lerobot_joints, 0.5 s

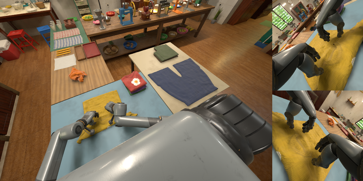R joints 3 20 -56 102 -12 -54 40, 431 20 54, 4 2 -100, 90 44 5, 33, tips 17 22 124, 26 71 125, 6 72 125, -15 71 121. L joints -13 31 -16 105 -142 45 162, 426 151 53, 4 -3 -100, -87 50 -5, 33, tips 17 -22 124, 26 -72 125, 6 -71 125, -15 -72 121. Torso joints 765. Base. Camera 113 -32 747, 49 -25 -83, -46 -89 0
{"right_j1.pos": 2.7, "right_j2.pos": 19.9, "right_j3.pos": -56.4, "right_j4.pos": 101.6, "right_j5.pos": -11.6, "right_j6.pos": -53.9, "right_j7.pos": 40.5, "right_grip.pos": 34, "right_thumb_x.pos": 16.9, "right_thumb_y.pos": 22.1, "right_thumb_z.pos": 123.5, "right_index_x.pos": 25.7, "right_index_y.pos": 71.1, "right_index_z.pos": 124.7, "right_middle_x.pos": 5.6, "right_middle_y.pos": 72.0, "right_middle_z.pos": 124.5, "right_ring_x.pos": -14.8, "right_ring_y.pos": 71.5, "right_ring_z.pos": 121.2, "left_j1.pos": -13.2, "left_j2.pos": 31.3, "left_j3.pos": -15.6, "left_j4.pos": 104.9, "left_j5.pos": -142.3, "left_j6.pos": 44.6, "left_j7.pos": 161.9, "left_grip.pos": 34, "left_thumb_x.pos": 16.7, "left_thumb_y.pos": -22.1, "left_thumb_z.pos": 123.8, "left_index_x.pos": 25.8, "left_index_y.pos": -71.7, "left_index_z.pos": 124.8, "left_middle_x.pos": 5.6, "left_middle_y.pos": -71.4, "left_middle_z.pos": 125.0, "left_ring_x.pos": -14.8, "left_ring_y.pos": -71.6, "left_ring_z.pos": 121.1, "t1.pos": 765.2, "forward.pos": 0.0, "left.pos": 0.0, "turn_left.pos": 0.0}

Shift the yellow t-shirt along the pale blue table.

{"right_j1.pos": 4.4, "right_j2.pos": 18.4, "right_j3.pos": -56.9, "right_j4.pos": 96.0, "right_j5.pos": -10.5, "right_j6.pos": -50.5, "right_j7.pos": 40.1, "right_grip.pos": 34, "right_thumb_x.pos": 17.0, "right_thumb_y.pos": 22.0, "right_thumb_z.pos": 123.5, "right_index_x.pos": 25.5, "right_index_y.pos": 71.4, "right_index_z.pos": 124.6, "right_middle_x.pos": 5.6, "right_middle_y.pos": 71.5, "right_middle_z.pos": 124.5, "right_ring_x.pos": -14.5, "right_ring_y.pos": 71.7, "right_ring_z.pos": 121.2, "left_j1.pos": -10.9, "left_j2.pos": 29.0, "left_j3.pos": -16.8, "left_j4.pos": 98.6, "left_j5.pos": -138.7, "left_j6.pos": 43.4, "left_j7.pos": 153.6, "left_grip.pos": 34, "left_thumb_x.pos": 16.6, "left_thumb_y.pos": -22.6, "left_thumb_z.pos": 123.8, "left_index_x.pos": 25.7, "left_index_y.pos": -71.8, "left_index_z.pos": 124.8, "left_middle_x.pos": 5.6, "left_middle_y.pos": -71.0, "left_middle_z.pos": 125.0, "left_ring_x.pos": -14.8, "left_ring_y.pos": -71.2, "left_ring_z.pos": 121.2, "t1.pos": 766.1, "forward.pos": -0.2, "left.pos": 0.0, "turn_left.pos": 0.0}
